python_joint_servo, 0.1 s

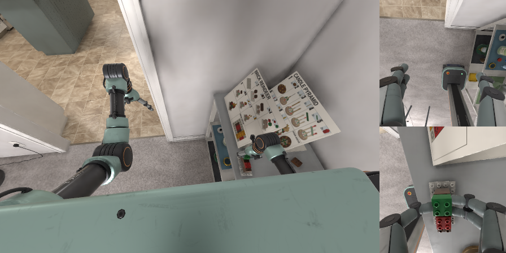R joints -20 27 106 26 -83 102, 318 -355 52, 3 1 -100, -8 -100 -2, 26, tips 0 -23 128, 12 20 130, -12 20 130. L joints 34 -1 79 -1 -113 90, 577 227 232, 0 0 -100, 0 -100 0, 126, tips 0 75 145, 12 -74 147, -12 -74 147. Torso joints 930. Base. Camera 117 -7 817, 49 -5 -87, -10 -99 0
right.servo_j([-0.350, 0.477, 1.851, 0.460, -1.441, 1.779])
right.gripper.move(0.026)
right.move_thumb(0.000, -0.023, 0.128)
right.move_index(0.012, 0.020, 0.130)
right.move_middle(-0.012, 0.020, 0.130)
left.servo_j([0.594, -0.025, 1.372, -0.022, -1.966, 1.578])
left.gripper.move(0.126)
left.move_thumb(0.000, 0.075, 0.145)
left.move_index(0.012, -0.074, 0.147)
left.move_middle(-0.012, -0.074, 0.147)
torso.move(0.930)
base.move(0.000, 0.000, 0.000)

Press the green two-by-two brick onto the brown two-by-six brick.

right.servo_j([-0.343, 0.460, 1.822, 0.446, -1.425, 1.763])
right.gripper.move(0.011)
right.move_thumb(0.000, -0.009, 0.122)
right.move_index(0.012, 0.008, 0.125)
right.move_middle(-0.012, 0.008, 0.125)
left.servo_j([0.595, -0.026, 1.367, -0.023, -1.964, 1.578])
